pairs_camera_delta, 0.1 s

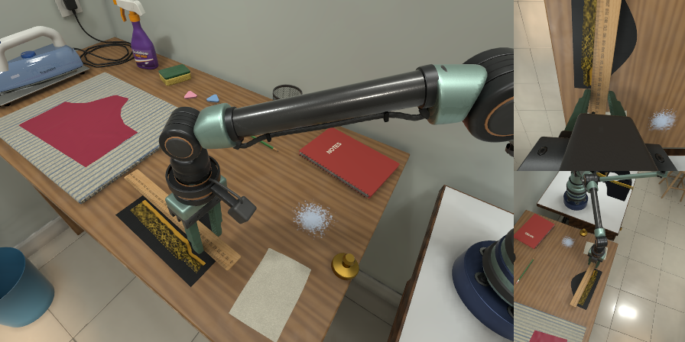R -87 117 482, -2 68 73, 65 -55 53, 33. Camera 1304, 2 -68 -73

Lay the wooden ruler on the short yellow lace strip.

position x=-25 y=+24 z=+6 rotation rx=-0.1 ry=+0.2 rz=+0.9 grip=-10
